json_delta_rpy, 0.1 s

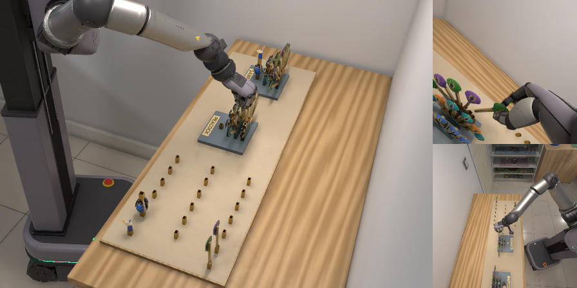R 556 -249 178, 6 16 -98, 92 -38 -1, 1, tips 13 30 104, 14 48 105, 6 38 53, -9 33 50. Base. Camera 447 -1345 1015, 3 74 -67, 100 1 6

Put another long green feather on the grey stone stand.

{"arm": {"position": {"x": -0.7, "y": 1.4, "z": -2.8}, "grip": 0.00}}
